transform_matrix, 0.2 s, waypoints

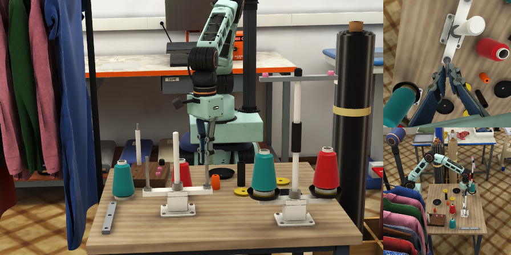R 575 -67 164, 0 1 -100, -82 -57 0, 9. Base. Camera 2078 -131 656, -97 2 -26, 2 100 -2
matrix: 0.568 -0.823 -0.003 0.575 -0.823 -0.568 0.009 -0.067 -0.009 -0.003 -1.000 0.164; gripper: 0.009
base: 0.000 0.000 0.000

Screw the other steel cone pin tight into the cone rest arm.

matrix: 0.115 -0.993 0.002 0.574 -0.993 -0.115 0.009 -0.066 -0.009 -0.003 -1.000 0.164; gripper: 0.000
